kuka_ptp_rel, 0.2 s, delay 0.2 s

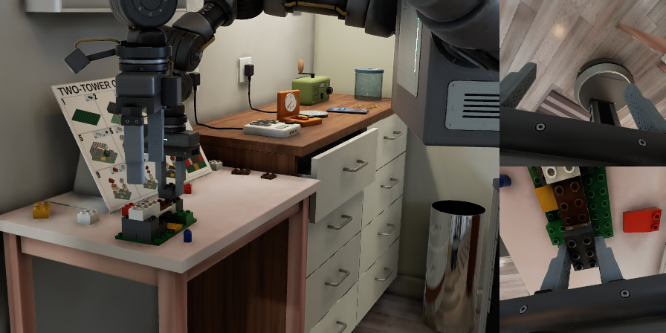R joints 100 12 -126 85 -57 13 -88, 572 -149 72, 0 0 -100, 95 -32 0, 30. L joints 122 39 -123 105 -73 20 152, 515 321 238, 0 0 -100, 0 -100 0, 110. Torso joints 718. Base. Camera 327 1155 441, 6 -97 -24, -100 -7 1

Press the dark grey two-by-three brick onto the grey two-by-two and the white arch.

R: PTP_REL {A1 -0.93, A2 -0.25, A3 -0.35, A4 -1.08, A5 0.44, A6 -0.10, A7 -0.58}
R: GRIP(0.0)
L: PTP_REL {A1 -0.23, A2 -0.31, A3 -0.10, A4 -0.66, A5 0.04, A6 0.16, A7 -0.36}
